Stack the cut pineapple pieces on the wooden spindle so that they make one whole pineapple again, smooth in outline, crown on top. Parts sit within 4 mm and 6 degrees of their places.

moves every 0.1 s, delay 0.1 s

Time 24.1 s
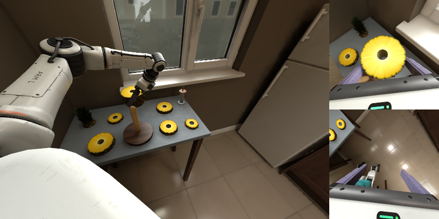C541 R605531259500600500584500446128e602483186 L458591382447583519533499594126e431522329 E533540

L505458472500514501500e481483489
L506468469500516501500e480488489
L507481466500517501500e481493490
L507490465500518501500e483498492
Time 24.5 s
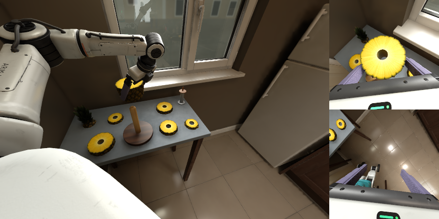C541 R605531259500600500584500446128e602483186 L460573368453582532555499583126e419514323 E533540

L507495465500518501500e485500493
L507497466499517501500e487499493
L507498470499515501500e490499495
L506497477500512501500e494500497
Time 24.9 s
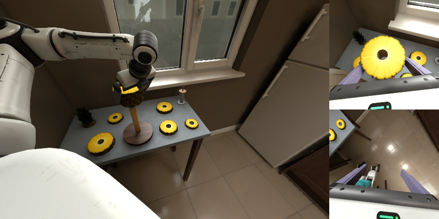C541 R605531259500600500584500446128e602483186 L463572353463582543576499566126e412514320 E533540

L503498487e497500499
L502498496e499498500
L501497500500500500500e501496499
L501497500
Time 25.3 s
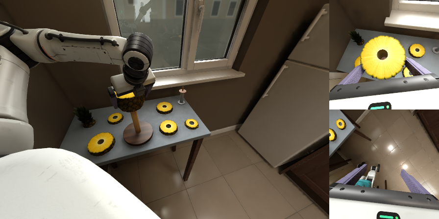C541 R605531259500600500584500446128e602483186 L464572349466582546580500559126e411514320 E533540

hold
L501499499501500501500
L501504499
L501509499501500502500
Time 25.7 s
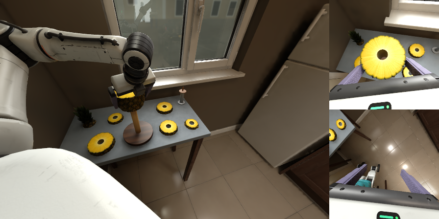C541 R605531259500600500584500446128e602483186 L464572349466582546581500559126e412514320 E533540

L500511499
L501511499
L501513499
L500517499
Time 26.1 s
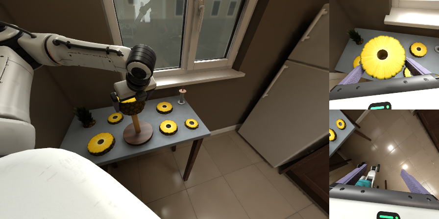C541 R605531259500600500584500446128e602483186 L464578349465582546580501559126e413516321 E533540

L500527499
L500536499
L500540499e506512507
L501540500e507511507
